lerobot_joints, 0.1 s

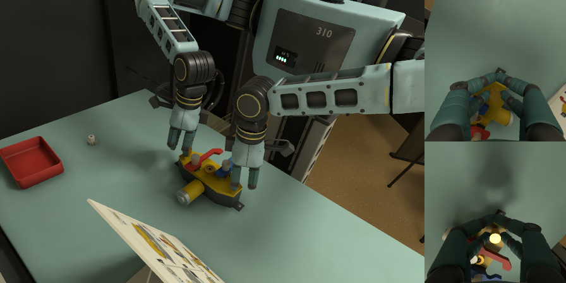R joints 106 39 -117 118 -90 73 46, 407 -135 75, 4 -7 -100, -87 -50 0, 0, tips 19 -7 127, 19 5 126, -19 15 130, -19 -16 131. L joints 109 20 -119 108 -77 69 111, 390 54 75, -4 7 -100, 87 50 0, 0, tips 19 7 127, 19 -5 127, -19 -15 131, -19 16 131. Torso joints 703. Base. Camera 796 229 524, -65 -45 -62, -64 76 12
{"right_j1.pos": 105.8, "right_j2.pos": 38.6, "right_j3.pos": -117.1, "right_j4.pos": 117.6, "right_j5.pos": -90.2, "right_j6.pos": 72.7, "right_j7.pos": 46.5, "right_grip.pos": 0, "right_thumb_x.pos": 18.6, "right_thumb_y.pos": -7.3, "right_thumb_z.pos": 127.5, "right_index_x.pos": 18.6, "right_index_y.pos": 5.0, "right_index_z.pos": 126.3, "right_middle_x.pos": -18.6, "right_middle_y.pos": 15.3, "right_middle_z.pos": 130.2, "right_ring_x.pos": -18.6, "right_ring_y.pos": -15.6, "right_ring_z.pos": 130.8, "left_j1.pos": 108.5, "left_j2.pos": 20.1, "left_j3.pos": -118.7, "left_j4.pos": 108.3, "left_j5.pos": -77.4, "left_j6.pos": 68.6, "left_j7.pos": 110.6, "left_grip.pos": 0, "left_thumb_x.pos": 18.6, "left_thumb_y.pos": 7.0, "left_thumb_z.pos": 127.4, "left_index_x.pos": 18.6, "left_index_y.pos": -4.7, "left_index_z.pos": 126.7, "left_middle_x.pos": -18.6, "left_middle_y.pos": -15.2, "left_middle_z.pos": 130.8, "left_ring_x.pos": -18.6, "left_ring_y.pos": 15.6, "left_ring_z.pos": 131.0, "t1.pos": 703.4, "forward.pos": 0.0, "left.pos": 0.0, "turn_left.pos": 0.0}

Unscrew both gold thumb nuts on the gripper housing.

{"right_j1.pos": 105.6, "right_j2.pos": 38.7, "right_j3.pos": -116.8, "right_j4.pos": 117.7, "right_j5.pos": -90.9, "right_j6.pos": 72.3, "right_j7.pos": 35.8, "right_grip.pos": 0, "right_thumb_x.pos": 18.6, "right_thumb_y.pos": -1.3, "right_thumb_z.pos": 124.4, "right_index_x.pos": 18.6, "right_index_y.pos": -6.0, "right_index_z.pos": 120.3, "right_middle_x.pos": -18.6, "right_middle_y.pos": -5.7, "right_middle_z.pos": 120.2, "right_ring_x.pos": -18.6, "right_ring_y.pos": 7.4, "right_ring_z.pos": 119.8, "left_j1.pos": 108.8, "left_j2.pos": 20.1, "left_j3.pos": -118.9, "left_j4.pos": 108.3, "left_j5.pos": -76.2, "left_j6.pos": 68.1, "left_j7.pos": 121.1, "left_grip.pos": 0, "left_thumb_x.pos": 18.6, "left_thumb_y.pos": 1.0, "left_thumb_z.pos": 123.4, "left_index_x.pos": 18.6, "left_index_y.pos": 6.3, "left_index_z.pos": 119.7, "left_middle_x.pos": -18.6, "left_middle_y.pos": 7.8, "left_middle_z.pos": 118.8, "left_ring_x.pos": -18.6, "left_ring_y.pos": -8.4, "left_ring_z.pos": 119.0, "t1.pos": 703.4, "forward.pos": 0.0, "left.pos": 0.0, "turn_left.pos": 0.0}
